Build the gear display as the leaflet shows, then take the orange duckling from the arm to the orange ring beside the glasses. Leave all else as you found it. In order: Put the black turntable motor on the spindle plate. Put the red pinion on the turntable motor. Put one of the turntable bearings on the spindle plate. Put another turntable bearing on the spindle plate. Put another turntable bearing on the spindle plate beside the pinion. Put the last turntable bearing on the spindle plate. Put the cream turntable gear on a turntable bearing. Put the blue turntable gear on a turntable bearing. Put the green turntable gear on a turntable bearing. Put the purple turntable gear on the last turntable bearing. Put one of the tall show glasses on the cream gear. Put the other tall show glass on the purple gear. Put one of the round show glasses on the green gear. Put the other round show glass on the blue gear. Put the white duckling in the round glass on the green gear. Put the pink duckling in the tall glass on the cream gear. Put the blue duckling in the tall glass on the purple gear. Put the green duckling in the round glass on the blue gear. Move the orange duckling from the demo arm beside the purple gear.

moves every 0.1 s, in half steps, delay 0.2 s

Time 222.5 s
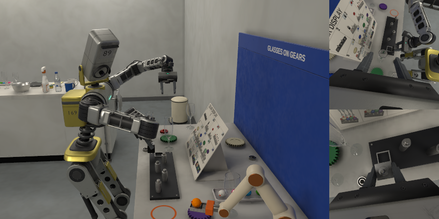C517 R483671619548588500505497400040e482617552 L506606661503574433400500495060e452585744

R512502500
R512500500498500501500
R509500499
R507502500498500501500
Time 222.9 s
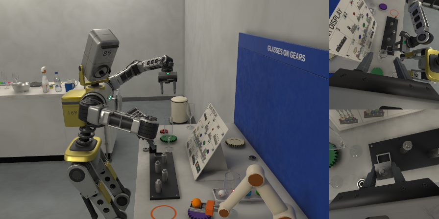C517 R486672619547588499505496400040e482617551 L506606661503574433400500495060e452585744

R510502501
R510500501498500501500
R510500501498500501500
R510500501498500501500
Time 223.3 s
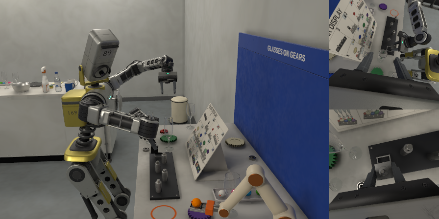C517 R488673619546589498505495400040e482616551 L506606661503574433400500495060e452585744

R512502500
R511502499498500501500
R509502499
R510500501498500501500
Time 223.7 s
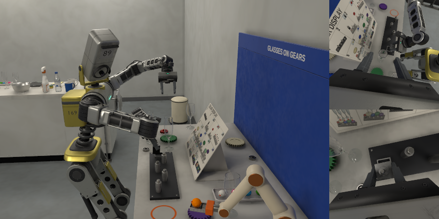C517 R490673619545589497505494400040e482616551 L506606661503574433400500495060e452585744

R510500501
R509500499499500503500
R506502499
R504502500
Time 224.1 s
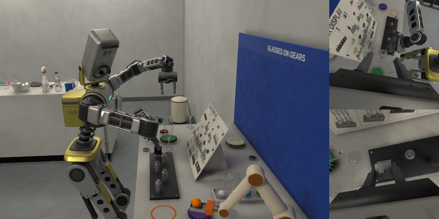C517 R492674619544590496505493400040e482616551 L506606661503574433400500495060e452585744

R500504500
R501504502
R502502503
R502500503
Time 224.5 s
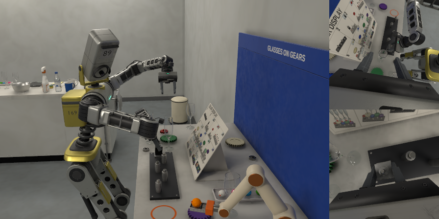C517 R493675619544590496505493400040e482617551 L506606661503574433400500495060e452585744

R502500503502500496500
R501500502506500494500
R497502499509500492500
R497504499509500492500
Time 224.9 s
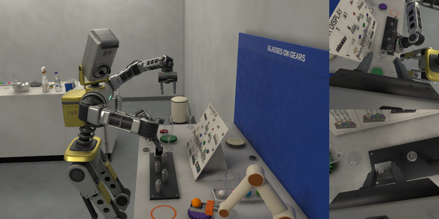C517 R493675620546589497505495400040e481617551 L506606661504574433400500495060e452585744

R497506499508500493500e496502489
R497510499
R497512499
R498508501
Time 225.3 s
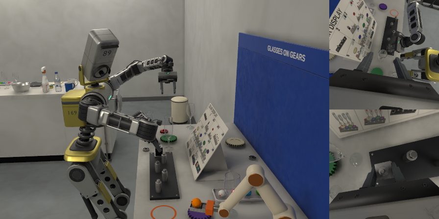C517 R493677619550587502505500400040e480618549 L506606661504574433400500495060e452585744

R498506501
R498506501
hold
hold
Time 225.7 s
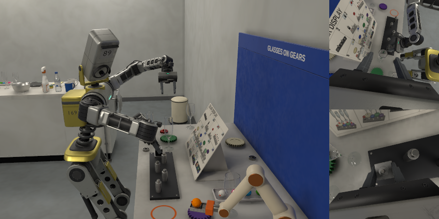C517 R493679619550586502505500400040e480619549 L506606661503574433400500495060e452585744

R500498500500500500500
hold
hold
hold
R500500500500500500514
R500500500500500500512
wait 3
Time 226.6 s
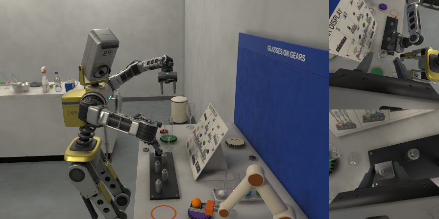C517 R493679619550587502505500400054e480619549 L506606661504574433400500495060e452585744

hold
hold
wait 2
R497490499 L499512510501496502521
R496478500 L497528523503492501500
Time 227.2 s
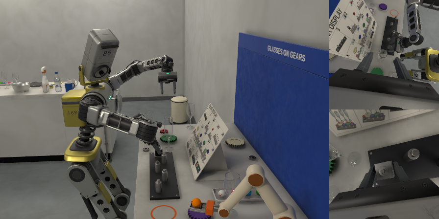C517 R493679619550587502505500400052e480619549 L506606661504574433400500495060e452585744

R491460501 L494548538505486501500
R485446497 L491566549505482501500
R488438486 L489576557505480501500
R497442471 L489580562507478500500
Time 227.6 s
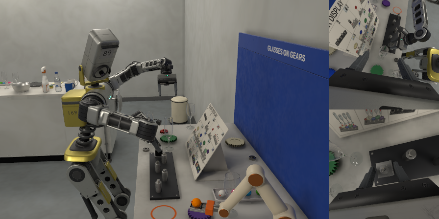C517 R491672619550587502505500400052e481616548 L505614667508576436401500487081e445589749

R516452447 L489582562508476502500
R529464426e458462411 L486582561508478502500
R539476411 L488580560508478502500
R545484405 L489580562506478503500
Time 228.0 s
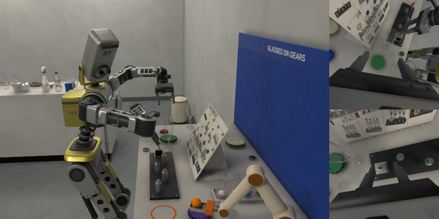C517 R492660610550587502505500400052e476608536 L502632681518579442404499470081e433596756

R547490404 L487582563506478503500
R547490404500500500500 L487582563506476503500
R546492407 L487582563507476505500
R543492413 L487582563507478505500
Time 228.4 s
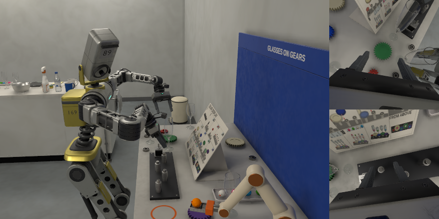C517 R502657590550587502505500400052e459605516 L499650694525582449411500455081e422601759

R532496435500500500500 L489578562506478503500
R520498459 L489570557506480503500
R510498481 L492552542506484503500
R503500494 L494534526504490502500
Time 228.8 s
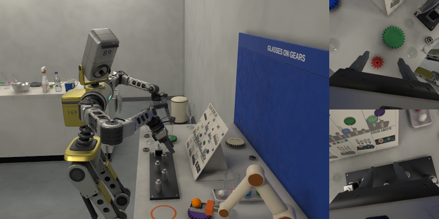C517 R510655573550587503505500400052e448604509 L497668708531585458420499440081e416603760

L496518514
hold
hold
hold
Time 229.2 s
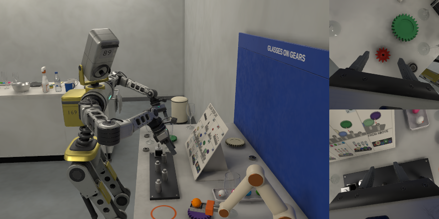C517 R511655572550587503505500400052e447604508 L495674713532587462424499435081e415604760

hold
L502508496500502500500
L506520494500506500500
L508534491500510500500
L511542487501512497500
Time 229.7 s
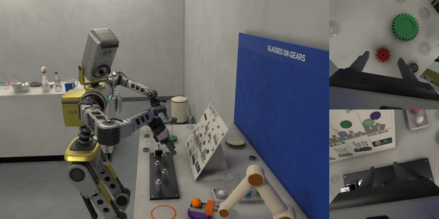C517 R511655572550587503505500400052e447604508 L496676712531587461422499437081e416604760

L509540488499510498500
L507534492500506500500
L502522496
L502512499
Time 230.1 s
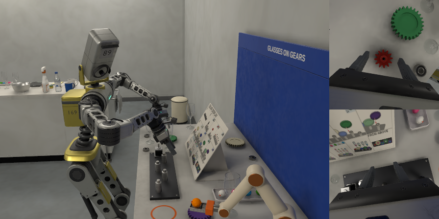C517 R511655572550587503505500400052e447604508 L498685710529587459418500443081e423605759

L500506500
L500502500
hold
L500500500500500500460
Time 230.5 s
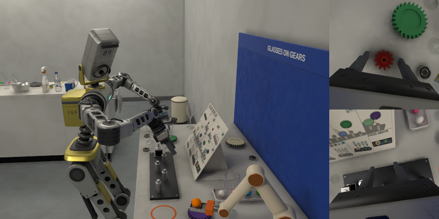C517 R511655572550587503505500400052e447604508 L498687710529587459418500443081e424606758

L500500500500500500460
L500500500500500500460
L500500500500500500490
L500498500500500500490
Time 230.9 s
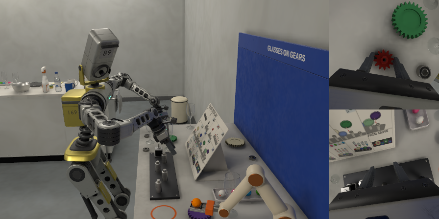C517 R511655572550587503505500400052e447604508 L498687710528587459418500443053e424606758

L500498500500500500490
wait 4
R500498500 L500490500
R498496501 L499476498
L499454487
L500438472
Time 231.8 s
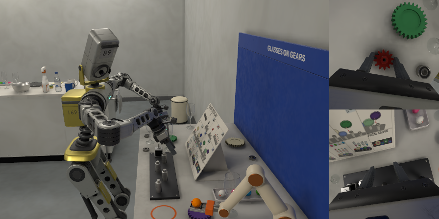C517 R511655572550587503505500400052e447604508 L498685710529587459418500443053e423605759

R500498500 L504426454
Re502500499 L505422440500498500500e515482498
L504418431
L505418428
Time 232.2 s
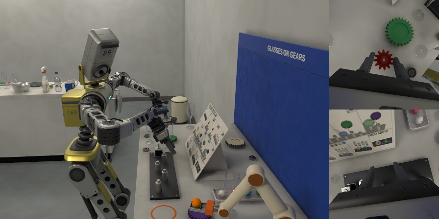C517 R511655572550587502505500400052e447604508 L499671702529587459418500442053e423603759

L503420429498498501500
Re502500499 L500422428e543472487
L496424424500498500500
L489430421500498500500
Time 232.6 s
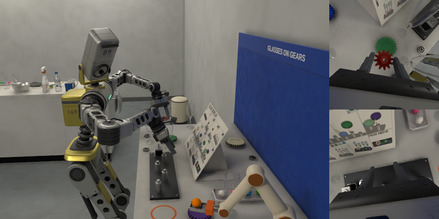C517 R511655572550587502505500400052e447604508 L499653687530587460419500441053e431598757

L477442416
R500500500 L467456415500498500500
L457478414500496500500e553464467
L453502414e556468461
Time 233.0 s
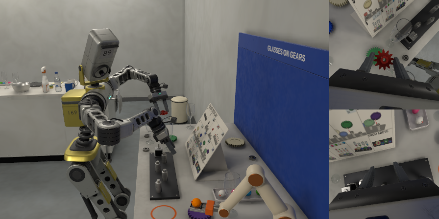C517 R511655572550587502505500400052e447604508 L496639669530587460420500440053e443591751

Re499492498 L457528416497498499500e563480453
L462548418498498501500
L475562420498496501500
L487566420
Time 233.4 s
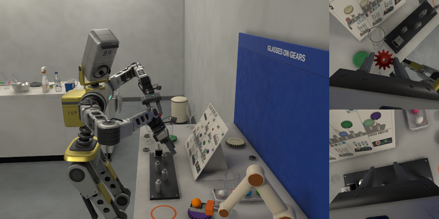C517 R511655572550587503505500400052e447603508 L486641650531586461421501438053e457586740

L497566423500496500500
L504562431500496500500
L504548447e540530438
L504532467e522518462
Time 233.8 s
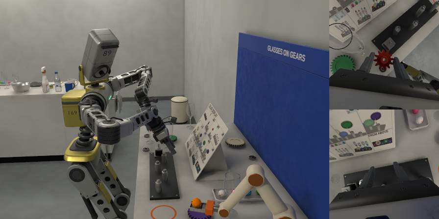C517 R511655572550587503505500400052e447603508 L484655633532587462423500436053e474592722

L503514485499498498500
hold
hold
hold
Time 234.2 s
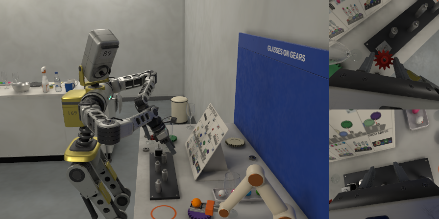C517 R511655572550587503505500400052e447603508 L484661626533586462424500435053e477595716

hold
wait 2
L506502494
L514502488501500502500
L521502476
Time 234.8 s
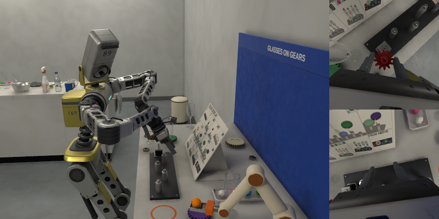C517 R511655572550587503505500400052e447603508 L485661626533586462424500435053e477595716

L527502471
L525506472
L519510477
L511510487
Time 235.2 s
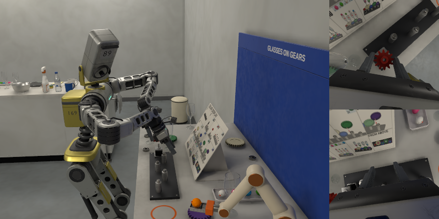C517 R511655572550587503505500400052e447603508 L490662620532587462424500435053e479596711

L504506495
hold
hold
hold
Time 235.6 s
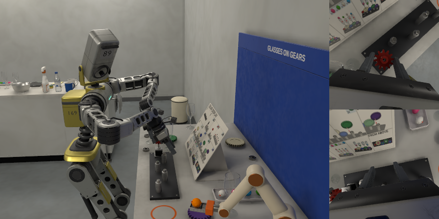C517 R511655572550587503505500400052e447603508 L492663619532587462424500435053e480597709

L500502500
L500506500
L500508500
L500510500
L500510500
L500512500
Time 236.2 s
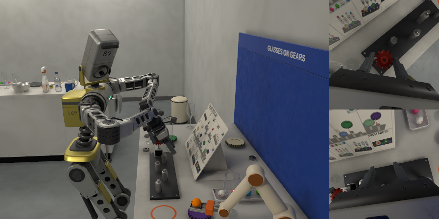C517 R511655572550587503505500400052e447603508 L492665619532587462424500435053e480598709

L500512500
L500510500
L500510500e501502497
L500512500e501500495
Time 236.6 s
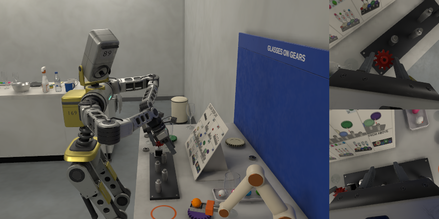C517 R511655572550587503505500400052e447603508 L492667619532587462424500435053e480600708

L500510500
L500510500
L500510500
hold
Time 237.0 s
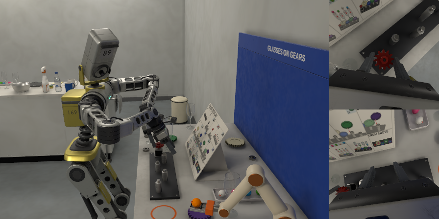C517 R511655572550587503505500400052e447603508 L492670619532587462424500435053e481600708

hold
L500500500
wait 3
L500500500500500500514
hold
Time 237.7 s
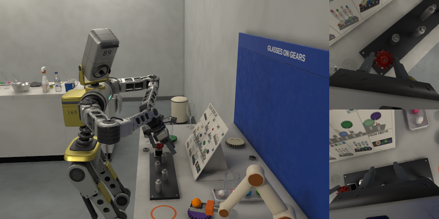C517 R511655572550587503505500400052e447603508 L492670619532587462424500435053e481601708

hold
hold
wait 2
R492502514500498500514 L499492503
R483504531 L495480507
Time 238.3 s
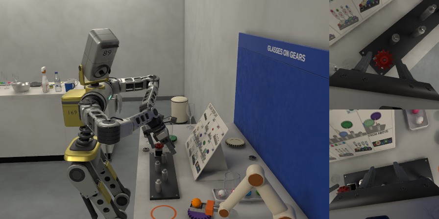C517 R511655572550587503505500400052e447603508 L492670619532587462424500435067e481601708

R472506555500496500500 L487464517501500502500
R462506575500494500500 L476452530502502503500
R455508586500492500500 L469448550506504506500
R450510591500492500500e569506555 L465450568509504508500e467448558
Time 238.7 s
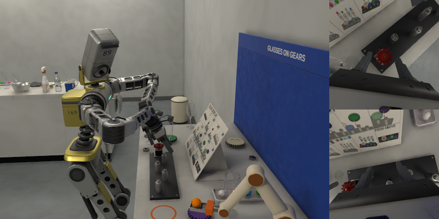C517 R505656583550587504508500400066e454604513 L489663622531587462423500436067e479596712

R449510592500492500500e574504568 L472458583512506509500
R448510590500492500500 L485464594512506509500
R448512590500490500500 L506474596512506509500
R447514588500490500500 L527482591512508509500
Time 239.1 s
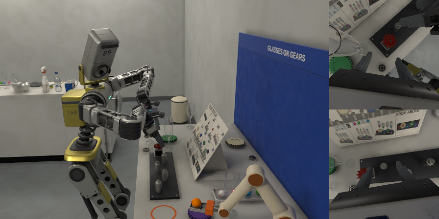C517 R494658603550586507514500401066e470606527 L483653640525592468421500439067e469587728

R446516586500492500500 L551496581512508509500
R446520586500492500500e546524612 L568508570511508507500
R446528584501492502500e533526610 L576518556508510507500
R447534581501492502500e521532605 L574524545506510503500
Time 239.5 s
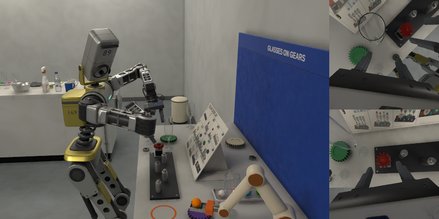C517 R482662622549586510521500402066e482611550 L493652657517595475417500444067e460588739

R453542575500492500500 L558522529505506501500
R458546568502492499500 L538514518503504501500
R469538550502492499500 L518508508
R481524532e500504539 L506502503502500499500
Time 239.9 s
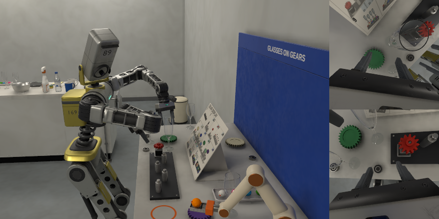C517 R471671639549586513526500404066e485619572 L505656665513596477414499448067e461590738

R492512514501498502500e502488520
Re500494504
R500500500
hold
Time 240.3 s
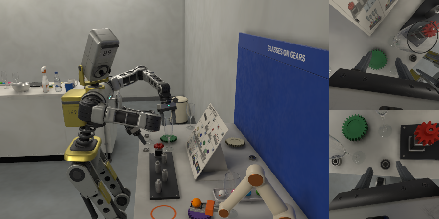C517 R469674643548586514528500404066e485619578 L506656665513597478414500448067e461591738

hold
R503510501
R508520502
R513534502
R515544503
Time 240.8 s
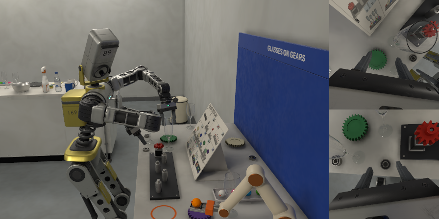C517 R469675643548587515529501404066e484620577 L506656665513597478414500448067e461591738

R515542503
R510534501
R505522501
R503512501
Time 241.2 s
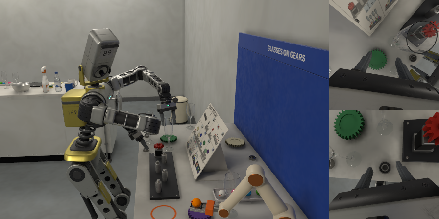C517 R472684644548587515528500404066e483624576 L506656665513597478414500448067e461591738

R498506501498500501500
hold
hold
R500500500500500500460
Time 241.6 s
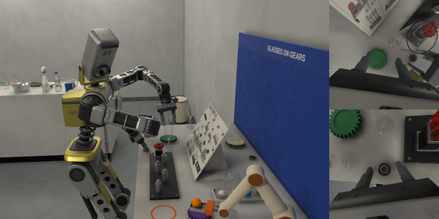C517 R473687644548587514528500404066e483625576 L506656665513597478414500448067e461591738

R500500500500500500460
R500500500500500500460
R500500500500500500490
R500500500500500500490
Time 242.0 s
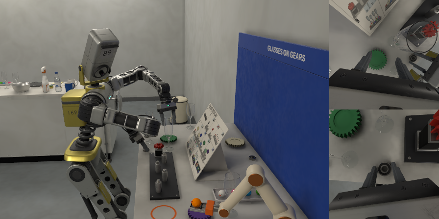C517 R473687644548587514528500404039e483625576 L506656665513597478414500448067e461591738

R500500500500500500490
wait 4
R500488500 L500498500
R500476496502500499500 L498496501
R504458486 L499496498
R507442475
R515432462e508452458
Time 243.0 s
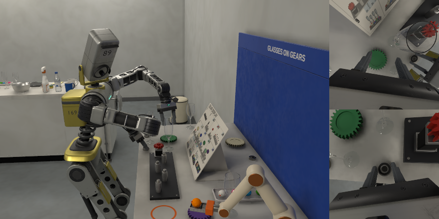C517 R472683643548587515528500404039e484622574 L506656665513597478414500448067e461590738

R521430449499502498500e509442439
R528432440
R533438433
R542452428
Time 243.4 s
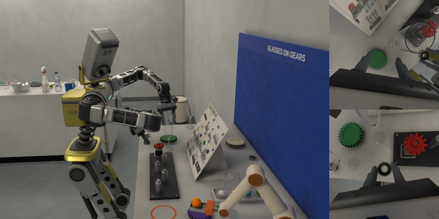C517 R476668634549586514528500404039e485611562 L506656665513597478414500448067e461590738

R547466425
R551482420
R551494416
R544502412e430486397
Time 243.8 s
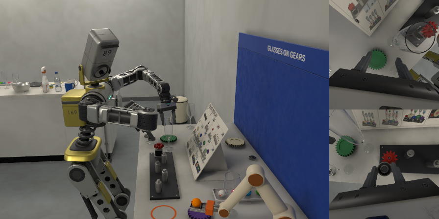C517 R486658618549586514528500404039e477604538 L506656665513597478414500448067e461590738

R536506410
R527510406500498500500
R520512403
R511510402
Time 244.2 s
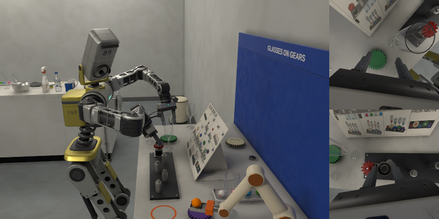C517 R495659598548586515528500404039e460603517 L506656665513597478414500448067e461590738

R502508402
R493510403
R484512403
R476516410498502501500
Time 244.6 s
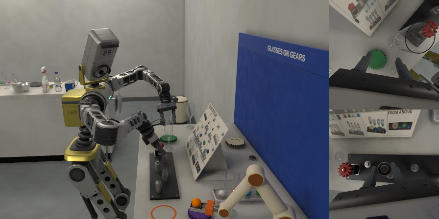C517 R497661577548586515529501404039e435603503 L506656665513597478414500448067e461590738

R472518419
R478516441
R485512462
R494508481 L500500500
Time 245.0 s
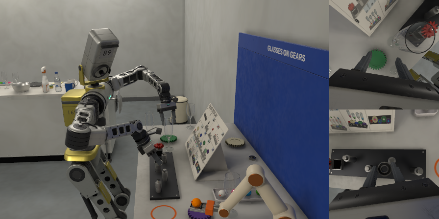C517 R491665558548586514528500404039e414603500 L506656665513597478414500448067e461590738

hold
hold
hold
hold
